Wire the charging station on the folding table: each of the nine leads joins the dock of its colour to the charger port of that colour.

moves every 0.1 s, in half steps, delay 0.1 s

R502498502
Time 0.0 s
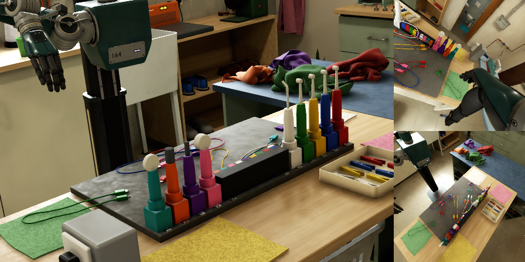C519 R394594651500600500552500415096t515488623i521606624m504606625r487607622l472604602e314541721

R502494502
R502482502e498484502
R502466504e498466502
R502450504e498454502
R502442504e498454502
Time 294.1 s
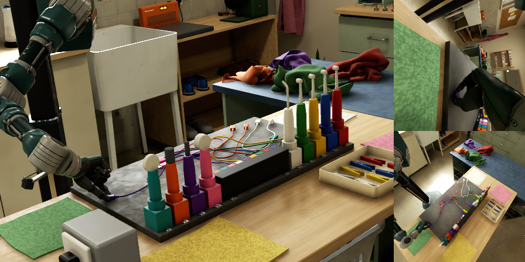C519 R426663615557582504499496600006t515531625i516559626m506545562r490543555l478542551e358604654

Rt501494499i499506499m500499507r500498506l501498505
Rm500499505r500498504l500498504
Rt500501500m500499507r500498507l501499506
Rm500501504
Rt500503500i500499500r500499505l501499504
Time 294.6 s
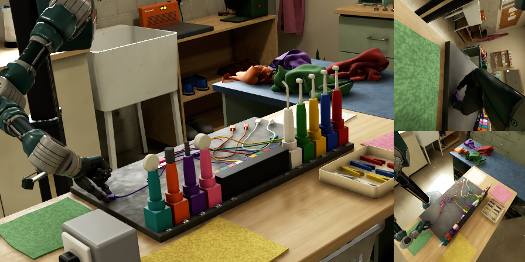C519 R426663615557582504499496600014t515526624i515566625m507544570r490540563l478540557e358604654

Rt500502500m500500502l500500502
Rl500500501
R502488502
R502472502m500500502
R502458504e490482492
R502454504
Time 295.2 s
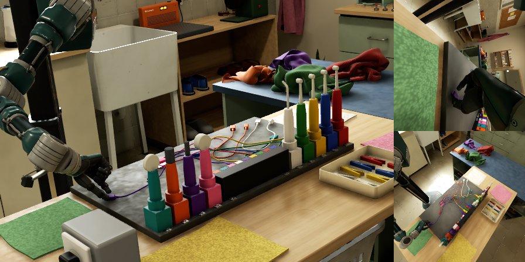C519 R426660615557582504499496600011t515528624i515565625m507544573r490540566l479539559e357603653

R502464502
R502482502t500501500
hold
hold
R502484502
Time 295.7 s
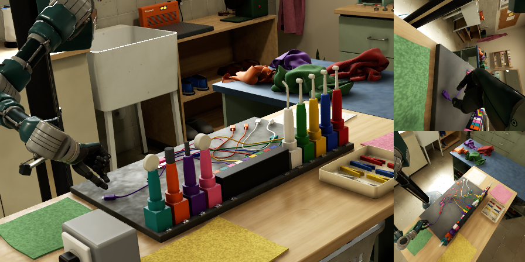C519 R426654615557582504499496600011t515529624i515565625m507544574r490540566l479539559e355601653

R502468502
R500460502
R500466502
R502480502
hold
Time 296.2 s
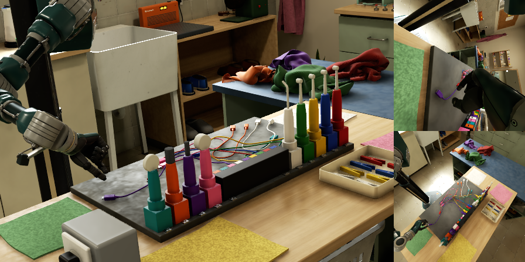C519 R426647615557582504499496600010t515529624i515565625m507544574r490540566l479539559e354599653

R502498502
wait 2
B502501503
B507503513
B514506528
B521509544
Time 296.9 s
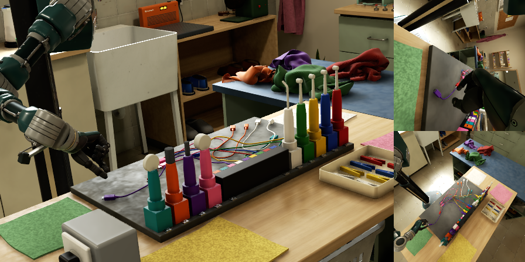C519 R428646616557582504498496600010t515529624i515565625m507544574r490540566l479539559e356598653

B527511557
B532514568
B535516575
B537517579
B537517579
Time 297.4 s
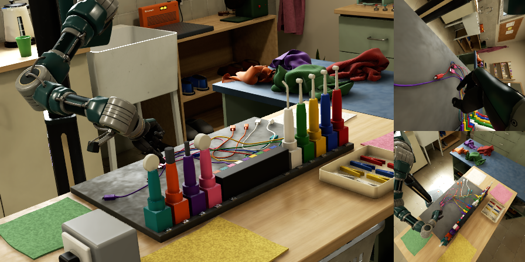C519 R467646635555582516478496597010t515529624i515565625m507544574r490540566l479539559e388599657

B535516576
B532515569
B528512560
B523510549
B516507535
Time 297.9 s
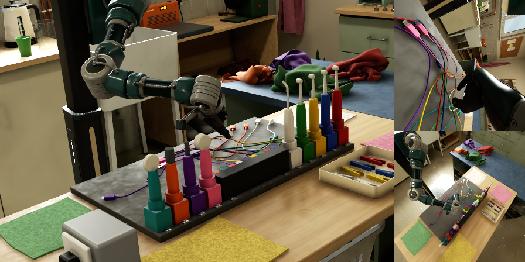C519 R508646671549582529454496589010t515529624i515565625m507544574r490540566l479539559e426598671

B509504520
hold
hold
hold
hold
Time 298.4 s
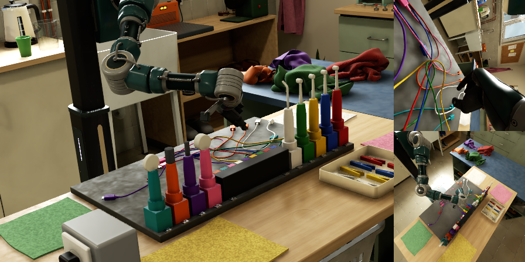C519 R517646681547582532448496586010t515529624i515565625m507544574r490540566l479539559e436598677

hold
hold
hold
hold
R511500521500494500500
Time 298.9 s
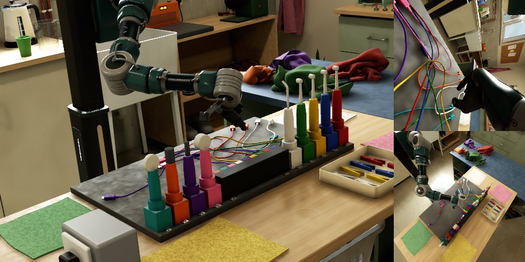C519 R517646681547582532448496586010t515529624i515565625m507544574r490540566l479539559e436598677

R522500543498486500500
R537500566498478500500
R545500578498472498500
R550502588498468498500
R552502592498466498500e578500499
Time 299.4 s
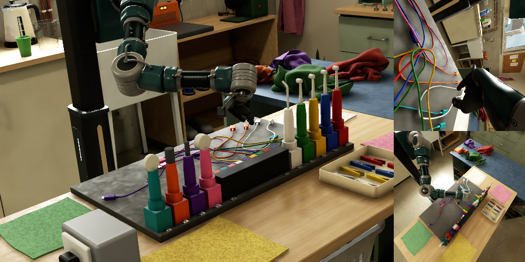C519 R524647694542582539435498576010t515529624i515565625m507544574r490540566l479539559e443600677

R552502596500466500500e586496502
R552502596500466500500
R552504596500466498500
R552506594498468498500
R546510586500470498500
